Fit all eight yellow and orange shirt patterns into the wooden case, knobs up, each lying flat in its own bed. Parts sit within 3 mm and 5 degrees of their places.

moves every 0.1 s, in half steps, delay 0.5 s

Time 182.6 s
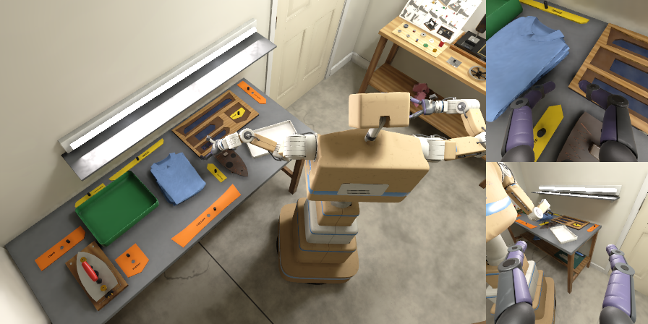C559 R696836533402517512513504599126t500426646i500574647e761818465 L446896505429570511515499599038t500528646i500473647e550863489

L519498477500464496500
L519498477500464494500e492468536
L517500479500464494500e492460540
L517502479502464496500e492458538
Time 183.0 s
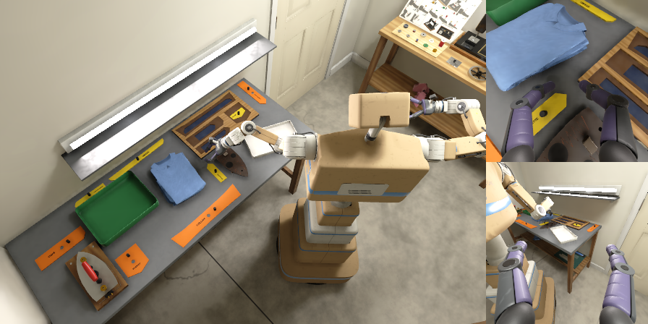C559 R696836533402517512513504599126t500426646i500574647e761818465 L451897500431572492488499599038t500528646i500473647e550858496

L517504477502464496500e490458535
L517506477502464496500e486460533
L515514479500466498500e483466527
L515520483500470498500
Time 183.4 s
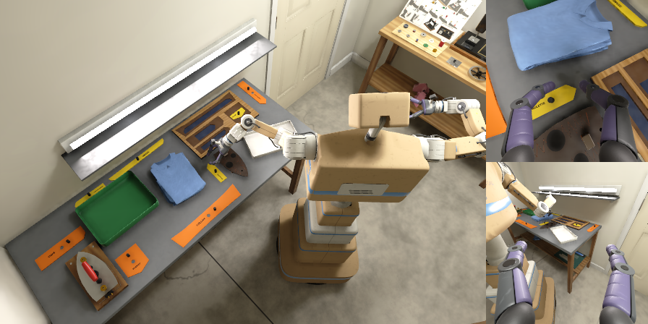C559 R696836533402517512513504599126t500426646i500574647e761818465 L455896495438574475462500593038t500528646i500473647e549852503

L510514490
L502504494500494500500
hold
hold
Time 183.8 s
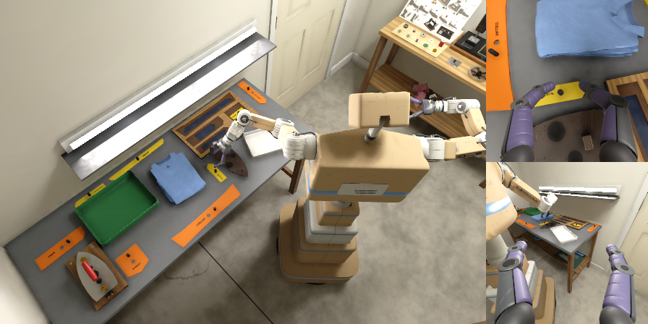C559 R696836533402517512513504599126t500426646i500574647e761819465 L459898490448576461439500579038t500528646i500473647e546844509

hold
hold
hold
L498500498
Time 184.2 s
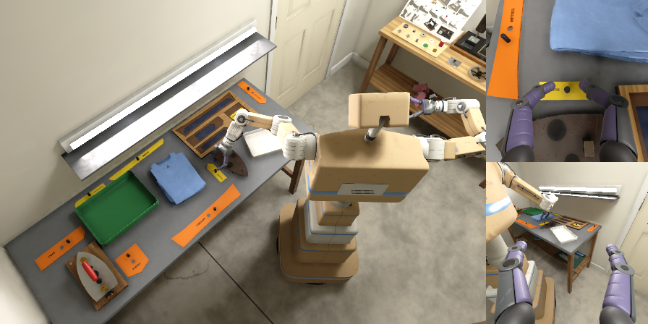C559 R696836533402517512513504599126t500426646i500574647e761818465 L461901489453576455431500572038t500528646i500473647e545843510

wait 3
L500524498t500496500i500505500
L500546498502500498500
L500550498t500496500i500505500
L498540498t500496500i500505500
L498528498t500496500i500505500
L500520498t500496500i500505500
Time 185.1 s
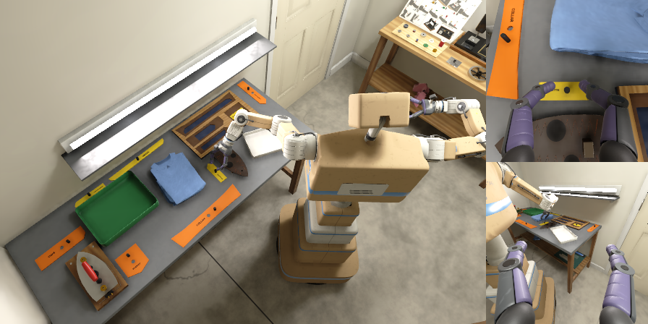C559 R696836533402517512513504599126t500426646i500574647e761818465 L461903489453576455431500572036t500527646i500474647e545843509

L500510498t500496500i500505500
Lt500496500i500505500
Lt500496501i500505500
Lt500496501i500505500
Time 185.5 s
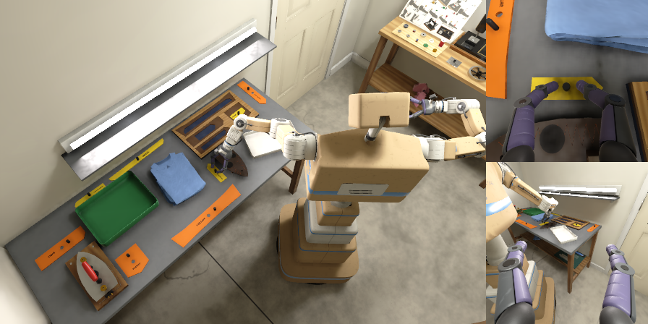C559 R696836533402517512513504599126t500426646i500574647e761819465 L461912489454577455431500572025t500521646i500480647e543846507

Lt500496500i500505500
Lt500499500i500501500
Lt500491496i500513494
Lt500482491i500525486
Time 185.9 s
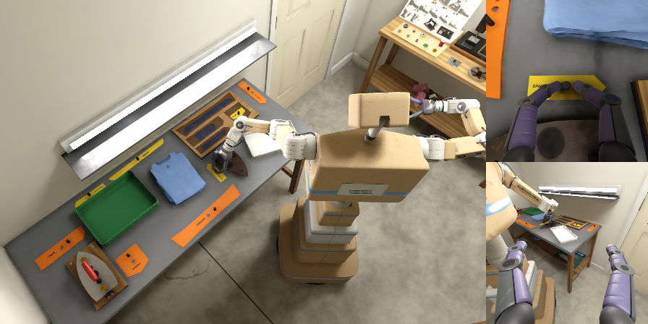C559 R696836533402517512513504599126t500426646i500574647e761818465 L461914489454577456431500572014t500517646i500486647e543847507

L500496498t500476487i500533479
L498478500500502502500i500532481
L498458506500506502500t500478489
L495444520500516500500t500484492i500525487
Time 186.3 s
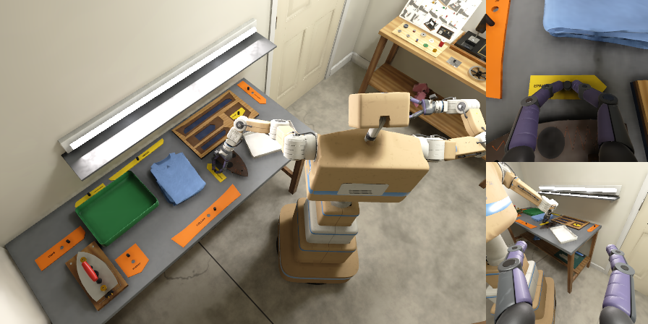C559 R696836533402517512513504599126t500426646i500574647e761819465 L461914489454577456431500572010t500515646i500488647e543847507

L490442539500528500500t500490496i500516493
L486454547500534500500t500491497i500515494
L486468551500536500500t500488495i500519491
L486480551500538500500t500485493i500522489
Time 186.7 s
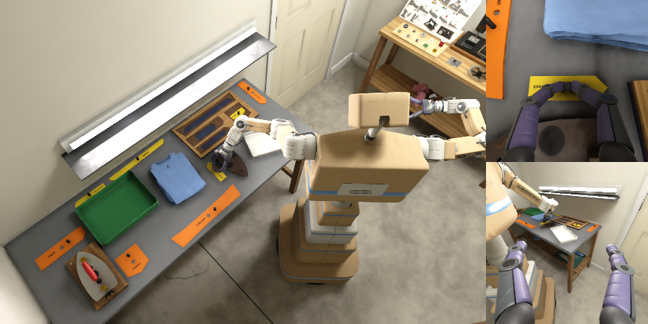C559 R696836533402517512513504599126t500426646i500574647e761819465 L461909489452576457432499573007t500513645i500489646e545846507

L486488549500536502500t500486494i500520491
L486490551500538502500t500490496i500515494
L486490551500538500500
L484488549500536500500
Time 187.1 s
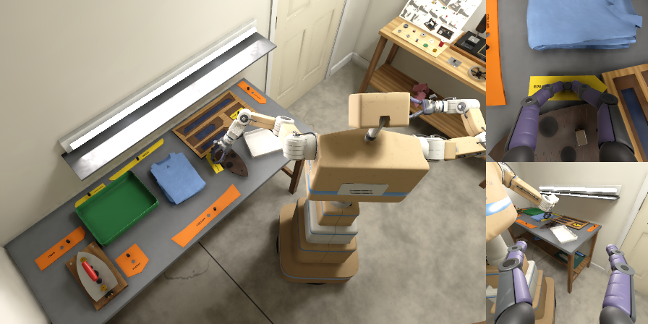C559 R696836533402517512513504599126t500426646i500574647e761819465 L458900499444577469451500587008t500514646i500489646e549844509

L484490549502536500500i500516493
L484490549502538500500
L484490549500538500500t500489495i500517492
L484490549500538500500t500490496i500516493
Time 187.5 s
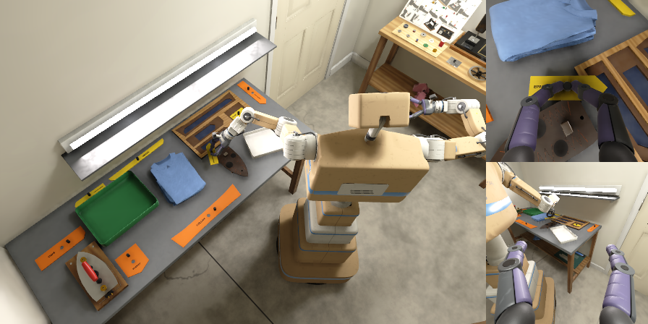C559 R696836533402517512513504599126t500426646i500574647e761818465 L455898511437576485477500597008t500514646i500488646e551845508

L486490549502536500500
L486488549502536500500t500488495i500519491
L484488551500538500500t500490496i500516493
L484490551500538500500t500488495i500519491
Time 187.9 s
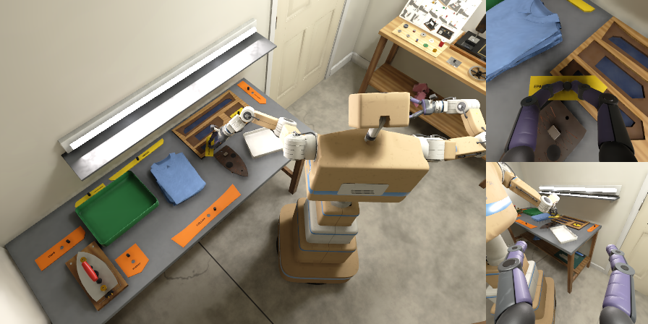C559 R696836533402517512513504599126t500426646i500574647e761818465 L452896523435576503504500600008t500514646i500488646e550846508

L482492551502538500500t500485494i500522489
L482496551502538500500t500483492i500525487
L484502549502536500500t500481491i500528485
L484518549502536500500t500479490i500531482
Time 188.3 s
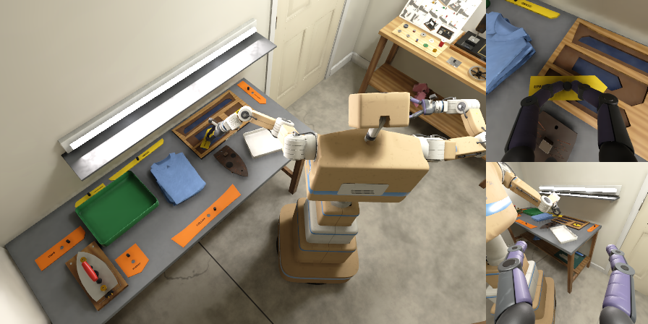C559 R696836533402517512513504599126t500426646i500574647e761818465 L449894534439576520531500595008t500514646i500489646e546846507

L484538545502534500500t500478489i500532481
L489550529502524500500
L497552512502512500500
L500532504502504500500
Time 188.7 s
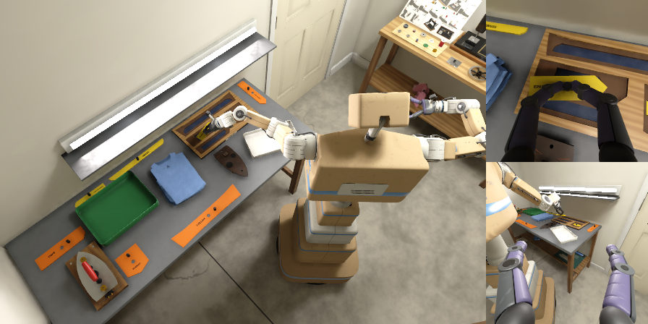C559 R696836533402517512513504599126t500426646i500574647e761818465 L446894546446576536556500583007t500513645i500489646e539845507

L500510500
Lt500481490i500529483
Lt500487494i500521490
Lt500491496i500515493
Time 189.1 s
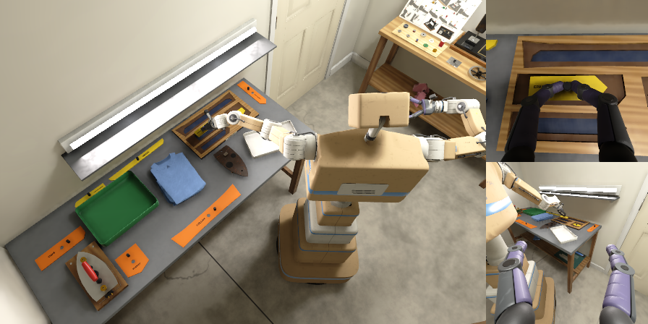C559 R695836533402517512513504599126t500426646i500574647e761818465 L444903554454576545570500572007t500513645i500489646e532845504

hold
L500504498
L498516498498500500500
L498522500
L498522500498500502500
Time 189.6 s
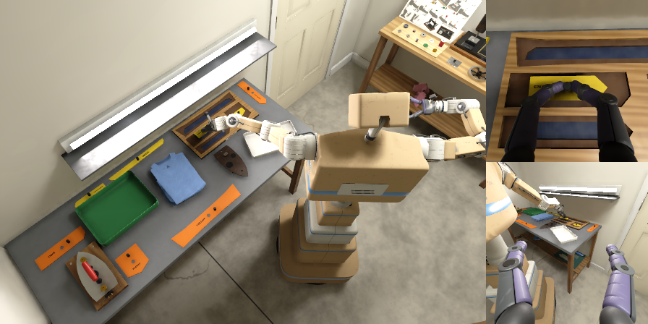C559 R696836533402517512513504599126t500426646i500574647e761818465 L444905554454576546570499571008t500514646i500489646e532846504

L500518498
L500514496
L500510498
hold
hold
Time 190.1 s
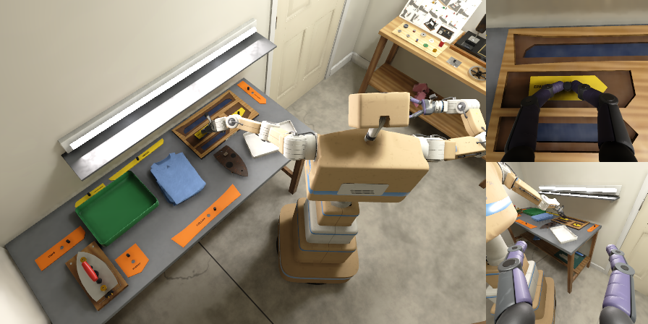C559 R695836533402517512513504599126t500426646i500574647e761818465 L444909554454577545570500571008t500514646i500489646e530846503

hold
L500500498t500492497i500512495
Lt500497499i500504499
Lt500501500i500499500
